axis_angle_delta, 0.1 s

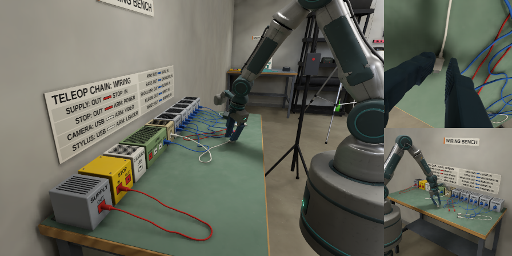R 516 -120 856, 24 -14 -96, 83 -49 28, 23. Base. Camera 186 812 1239, 46 -82 -34, -87 -49 0

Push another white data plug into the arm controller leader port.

position: 0.2 0.0 -1.4; rotation: -0.06 0.07 1.00 0.7
base: 0.0 0.0 0.0
